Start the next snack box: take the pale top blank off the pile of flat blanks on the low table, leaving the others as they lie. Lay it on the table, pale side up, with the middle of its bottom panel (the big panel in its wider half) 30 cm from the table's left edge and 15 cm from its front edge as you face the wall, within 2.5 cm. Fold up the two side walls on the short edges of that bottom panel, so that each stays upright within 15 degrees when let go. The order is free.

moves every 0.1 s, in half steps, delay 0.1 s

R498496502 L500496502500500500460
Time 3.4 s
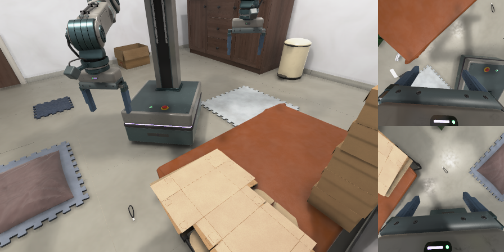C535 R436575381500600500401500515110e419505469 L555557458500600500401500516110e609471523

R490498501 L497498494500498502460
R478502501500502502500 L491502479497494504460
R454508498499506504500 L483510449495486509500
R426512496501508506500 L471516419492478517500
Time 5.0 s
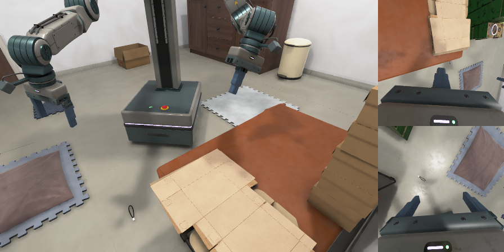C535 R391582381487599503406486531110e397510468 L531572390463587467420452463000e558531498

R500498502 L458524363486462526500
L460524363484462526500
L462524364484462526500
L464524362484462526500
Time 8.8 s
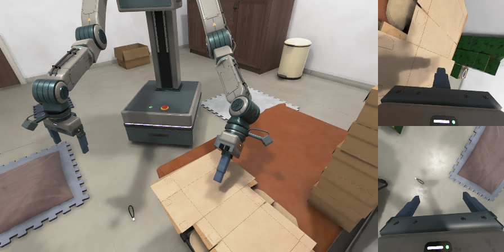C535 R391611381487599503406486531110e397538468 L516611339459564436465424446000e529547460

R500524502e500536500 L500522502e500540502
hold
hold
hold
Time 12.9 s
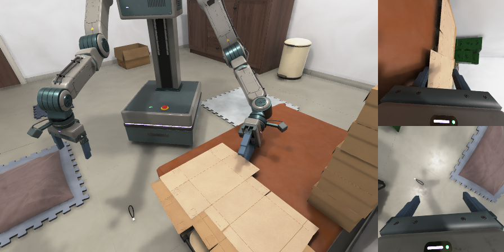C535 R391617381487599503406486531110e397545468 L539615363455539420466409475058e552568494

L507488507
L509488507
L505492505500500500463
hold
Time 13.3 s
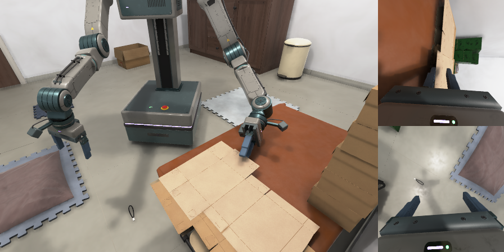C535 R391617381487599503406486531110e397545468 L540614364455539420466409475020e553567495

hold
hold
hold
L497496510502502498500
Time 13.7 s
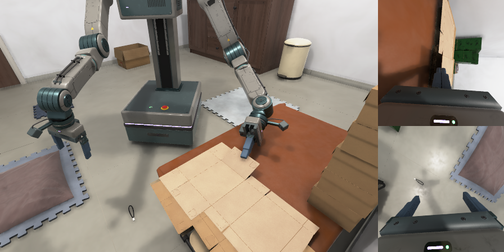C535 R391617381487599503406486531110e397545468 L540614364455539420466409475000e554567495

L495494520505506495500
L493492537510512487500
L493490552513518480500
L501488571516524472500
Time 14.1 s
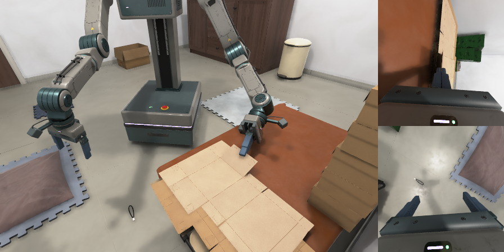C535 R391617381487599503406486531110e397545468 L539613369453545424459413473000e556567499

L511490586519528466500
L525492596521528461500
L541494600522528457500
L555496602520526454500
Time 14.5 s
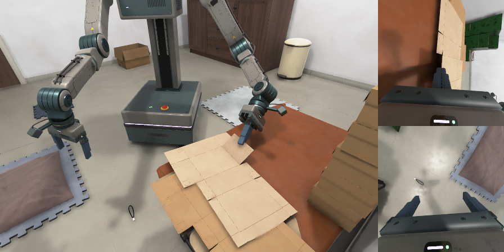C535 R391617381487599503406486531110e397545468 L543612384454563437438427472000e566564508

L565496602519526452500
L574496597517524452500
L580494592517524452500
L587494588515524452500
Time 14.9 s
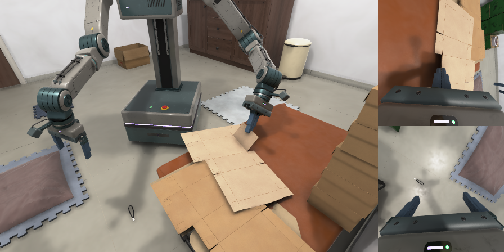C535 R391617381487599503406486531110e397545468 L555612400466580450417449476000e579556517

L589492585513524451500
L591492585511522449500
L592492583511520447500
L593494585510518445500
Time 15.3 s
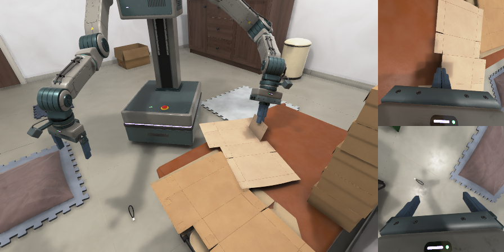C535 R391617381487599503406486531110e397545468 L570611414484590459404477485000e591543524

L592496583508518445500
L584498578505516446500
L573498570505514450500
L557500554503510460500
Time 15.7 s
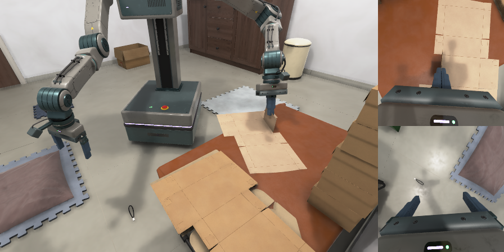C535 R391617381487599503406486531110e397545468 L584611426509592462400507494000e600530530

L541500538502506472540
L523500521502504484540
L511498512501502494540
L501498504500500498540
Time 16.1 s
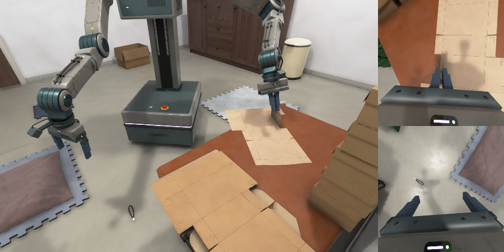C535 R391617381487599503406486531110e397545468 L590612431519591463402520498028e602526532

hold
hold
hold
hold
hold
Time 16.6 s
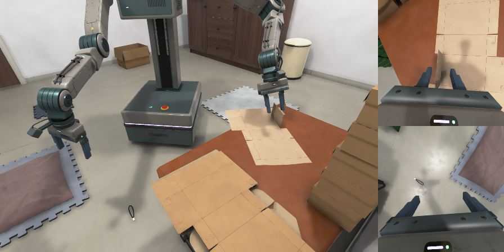C535 R391617381487599503406486531110e397545468 L590612431519591462402520498046e602526532

L500486502
L500474502
L498454502500500498500
L492442501503498494531
L475444503508496483500
